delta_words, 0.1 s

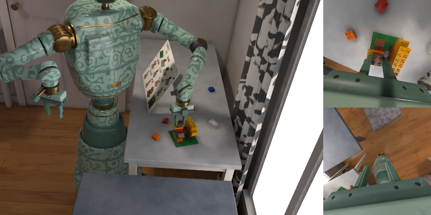R -385 955 1187, 0 100 0, -96 0 28, 45. L 177 1152 1420, 0 100 1, 95 0 31, 31. Base. Camera 1265, 4 60 80, 100 -7 0

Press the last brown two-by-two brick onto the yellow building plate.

R right 0 L down 5 away 1 close 10 B500500500
